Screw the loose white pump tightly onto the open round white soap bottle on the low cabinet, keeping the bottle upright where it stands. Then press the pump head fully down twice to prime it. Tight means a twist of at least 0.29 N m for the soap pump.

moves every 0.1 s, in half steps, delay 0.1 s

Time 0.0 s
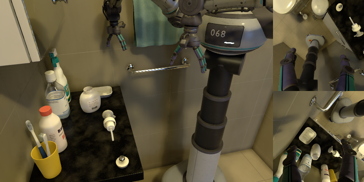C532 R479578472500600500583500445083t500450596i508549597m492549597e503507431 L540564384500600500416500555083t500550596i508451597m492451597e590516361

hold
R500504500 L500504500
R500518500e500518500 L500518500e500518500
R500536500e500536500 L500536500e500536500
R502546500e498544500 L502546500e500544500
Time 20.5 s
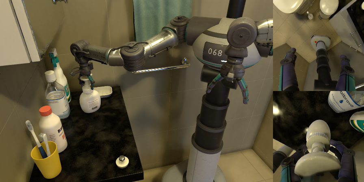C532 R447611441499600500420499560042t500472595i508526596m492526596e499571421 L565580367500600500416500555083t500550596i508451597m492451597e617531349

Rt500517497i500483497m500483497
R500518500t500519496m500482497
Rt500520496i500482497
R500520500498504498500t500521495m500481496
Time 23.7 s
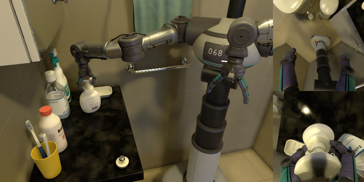C532 R447612441499600500412499452041t500473595i508525596m492525596e498562420 L565580367500600500416500555083t500550596i508451597m492451597e617531349

R500522500500588498500
R500522500500566500500
R500520500500538500500
R500520500500514498500
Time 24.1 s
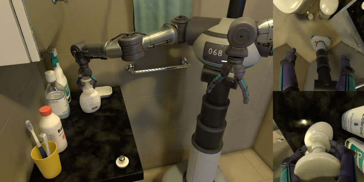C532 R447612441499600500400499508041t500473595i508525596m492525596e498561420 L565580367500600500416500555083t500550596i508451597m492451597e617531349

hold
hold
R498498500t500520495i500483497m500482497
R498496500t500499500i500499500m500499500
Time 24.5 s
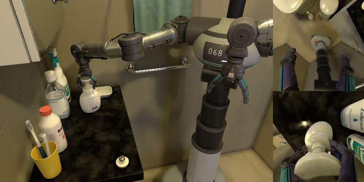C532 R447612441500600500401500511041t500473595i508525596m492525596e498561420 L565580367500600500416500555083t500550596i508451597m492451597e617531349

R500496502i500500499m500500499
R502492502i500500499m500500499
R500488502t500501500i500499500m500499500
R500480500500498498500t500499500i500500501m500500501
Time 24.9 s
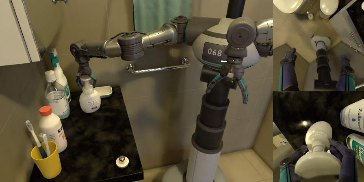C532 R447610441500600500401500511045t500471595i508527595m492527596e498560420 L565580367500600500416500555083t500550596i508451597m492451597e617531349

R502466500500492498500t500496500i500504500m500504500
R500454500500484500500t500492501i500508501m500508501
R500450500500472500500m500507500
R500450500500458500500
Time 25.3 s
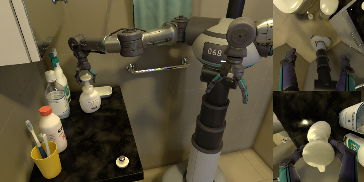C532 R447602441501600500400501502055t500466595i508532597m492532597e498555419 L565580367500600500416500555083t500550596i508451597m492451597e617531349

R500466500500440500500m500502500
R500482500500426500500
R500494500500416500500
R500498500500412500500
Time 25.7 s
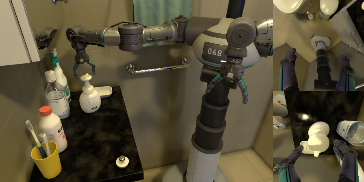C532 R447596441501600500411501454060t500464596i508535597m492535597e498552420 L565580367500600500416500555083t500550596i508451597m492451597e617531349

R502498500500410500500
R502500500500410500500
R500500500500410500500
R500498500500410500500
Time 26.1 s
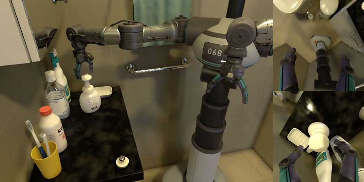C532 R447596441500600500460501408060t500464596i508535597m492535597e498551419 L565580367500600500416500555083t500550596i508451597m492451597e617531349

R500498502500410500500
R500500502500408500500
R500500500500408500500
R500498500500410500500
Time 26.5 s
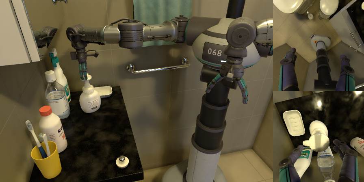C532 R447596441500600501528500404060t500464596i508535597m492535597e498550420 L565580367500600500416500555083t500550596i508451597m492451597e617531349

R500498500500410500500
R502500500500410500500
R502500500500410500500e502500498
R500498500500410500500
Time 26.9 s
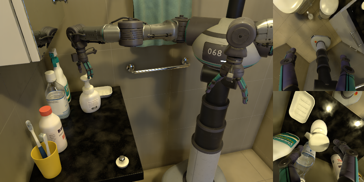C532 R447596441500600500583500444060t500464596i508535597m492535597e499549419 L565580367500600500416500555083t500550596i508451597m492451597e617531349

R500498500500410500500
R500500500500410500500
R500506502500416500500
R500516502500426500500
